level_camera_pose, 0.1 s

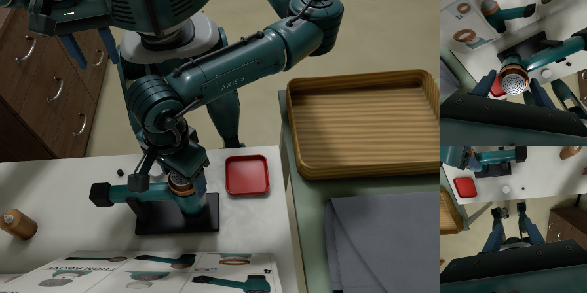R -251 392 462, -1 100 0, -99 0 -16, 46. L -117 545 299, 0 100 1, -79 0 61, 72. Base. Camera 710, -8 83 56, 100 9 0
R437598366499600500401500484046 L471636325500600501421500561072 B500500500

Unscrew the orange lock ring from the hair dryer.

L471636325500600501421500561032
